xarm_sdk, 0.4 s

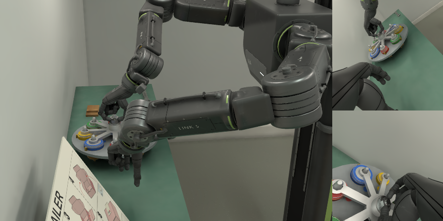R 537 -1 884, 0 0 -100, 98 -21 0, 8, tips 14 25 91, 15 53 92, 6 36 56, -8 33 50, -18 33 46. L 507 282 877, 0 0 -100, -34 94 0, 62, tips 13 -2 105, 20 -77 106, 5 -77 105, -9 -34 55, -18 -33 50. Base. Camera 539 1175 1419, -12 -91 -39, -99 13 1
right.set_servo_cartesian([537.3, -1.0, 883.6, 180.0, 0.0, 77.7])
right.set_gripper_position(80)
right.move_thumb(13.9, 24.5, 90.6)
right.move_index(14.8, 53.2, 92.0)
right.move_middle(5.7, 36.3, 56.1)
right.move_ring(-7.7, 33.0, 50.2)
right.move_little(-17.7, 32.9, 45.9)
left.set_servo_cartesian([506.6, 282.1, 877.4, 179.8, -0.1, -160.0])
left.set_gripper_position(657)
left.move_thumb(13.0, -1.8, 104.7)
left.move_index(20.1, -76.7, 105.7)
left.move_middle(5.2, -76.8, 105.3)
left.move_ring(-8.6, -34.3, 55.5)
left.move_little(-17.7, -32.8, 49.9)
base.move(0.0, 0.0, 0.0)

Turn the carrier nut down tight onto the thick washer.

right.set_servo_cartesian([538.6, -1.1, 883.1, 180.1, 0.2, 110.5])
right.set_gripper_position(129)
right.move_thumb(14.5, 22.1, 91.1)
right.move_index(14.3, 56.2, 92.0)
right.move_middle(5.7, 36.4, 56.4)
right.move_ring(-7.8, 33.0, 50.4)
right.move_little(-17.2, 32.8, 45.3)
left.set_servo_cartesian([506.8, 281.6, 877.6, 179.8, -0.1, -160.0])
left.set_gripper_position(660)
left.move_thumb(13.0, -2.0, 104.7)
left.move_index(20.2, -76.6, 105.8)
left.move_middle(5.2, -77.3, 105.7)
left.move_ring(-8.7, -34.2, 54.8)
left.move_little(-18.2, -33.1, 49.1)
base.move(0.0, 0.1, 0.0)
